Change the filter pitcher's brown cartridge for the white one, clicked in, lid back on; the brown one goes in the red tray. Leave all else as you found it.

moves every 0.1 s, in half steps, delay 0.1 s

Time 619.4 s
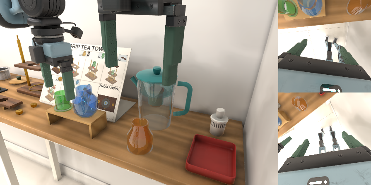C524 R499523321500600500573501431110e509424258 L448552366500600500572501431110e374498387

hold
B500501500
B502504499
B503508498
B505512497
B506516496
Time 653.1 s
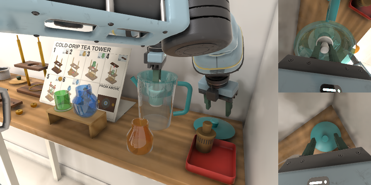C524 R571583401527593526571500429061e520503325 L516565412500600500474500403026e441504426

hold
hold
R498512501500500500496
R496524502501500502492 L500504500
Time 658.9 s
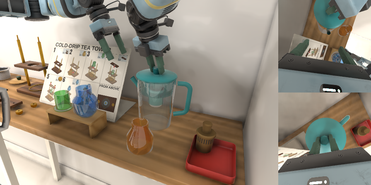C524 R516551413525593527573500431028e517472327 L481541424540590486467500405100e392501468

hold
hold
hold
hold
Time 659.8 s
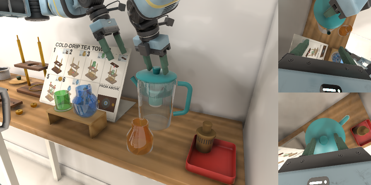C524 R516549412525593527573500431060e517471326 L481541424540590486467500406100e392501468

R496440466
R495444444
R494456429
R494466424e512468428
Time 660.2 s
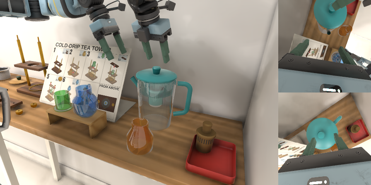C524 R515536403525593527573500431060e520463314 L481541424540590486467500406100e392501468

R495476435e507474437
R496486454
R498492474
hold
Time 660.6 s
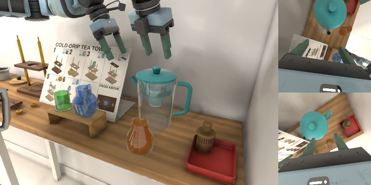C524 R514531390525593527573500432060e521459304 L481541424540590486467500405100e392501468

hold
hold
hold
hold
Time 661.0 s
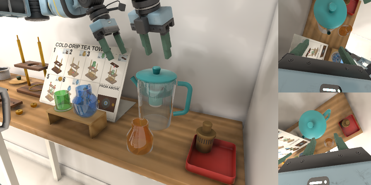C524 R514531390525593527573500431060e521459304 L481541424540590486467500405100e392501468

hold
hold
hold
hold
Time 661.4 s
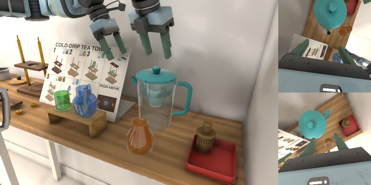C524 R514531390525593527573500431060e521459304 L481541424540590486467500405100e392501468

hold
hold
hold
hold
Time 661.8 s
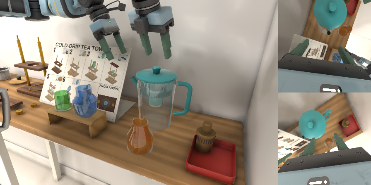C524 R514531390525593527573500431060e521459304 L481541424540590486467500406100e392501468

done
